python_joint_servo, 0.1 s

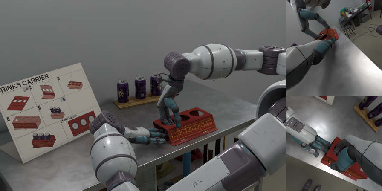R joints 123 9 -85 93 81 -94 80, 640 206 864, -51 -3 -86, 86 5 -51, 28, tips 21 34 153, 30 83 155, 6 81 155. L joints 56 52 -11 99 103 -85 -63, 656 338 755, 4 -25 -97, -12 96 -25, 36, tips 73 -128 92, 37 -178 119, 6 -191 124. Torso joints 291. Base. Camera -443 970 1530, 80 -46 -37, -51 -86 -2
right.servo_j([2.138, 0.150, -1.478, 1.619, 1.413, -1.641, 1.398])
right.gripper.move(0.028)
right.move_thumb(0.021, 0.034, 0.153)
right.move_index(0.030, 0.083, 0.155)
right.move_middle(0.006, 0.081, 0.155)
left.servo_j([0.980, 0.902, -0.186, 1.722, 1.789, -1.479, -1.107])
left.gripper.move(0.036)
left.move_thumb(0.073, -0.128, 0.092)
left.move_index(0.037, -0.178, 0.119)
left.move_middle(0.006, -0.191, 0.124)
torso.move(0.291)
base.move(0.000, 0.000, 0.000)

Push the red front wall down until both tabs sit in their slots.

right.servo_j([2.141, 0.147, -1.473, 1.609, 1.418, -1.644, 1.392])
right.move_index(0.030, 0.082, 0.155)
right.move_middle(0.005, 0.083, 0.154)
left.servo_j([1.035, 0.917, -0.290, 1.745, 1.657, -1.514, -1.046])
left.gripper.move(0.021)
left.move_index(0.038, -0.170, 0.126)
left.move_middle(0.009, -0.157, 0.152)
